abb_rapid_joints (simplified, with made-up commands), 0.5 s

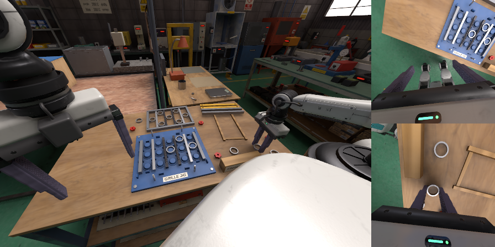R joints 84 123 -98 111 -92 76 -68, 180 -592 874, 0 0 -100, 83 -55 0, 39. L joints 114 10 -87 94 114 -95 86, 372 -22 1093, 0 0 -100, 0 -100 0, 128. Torso joints 366. Base. Head -43 39. Camera 133 -59 1346, 57 -53 -63, -68 -73 0
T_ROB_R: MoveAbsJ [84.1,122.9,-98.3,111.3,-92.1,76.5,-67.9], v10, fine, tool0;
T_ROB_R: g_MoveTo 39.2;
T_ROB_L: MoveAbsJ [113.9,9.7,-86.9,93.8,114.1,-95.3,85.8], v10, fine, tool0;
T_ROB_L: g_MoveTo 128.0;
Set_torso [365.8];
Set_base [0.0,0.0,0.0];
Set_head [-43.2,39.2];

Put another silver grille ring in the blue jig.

T_ROB_R: MoveAbsJ [83.3,120.3,-83.8,119.1,-87.9,89.3,-58.3], v200, fine, tool0;
T_ROB_R: g_MoveTo 0.0;
T_ROB_L: MoveAbsJ [114.2,9.6,-86.7,93.3,114.3,-95.6,85.6], v10, fine, tool0;
Set_torso [362.1];
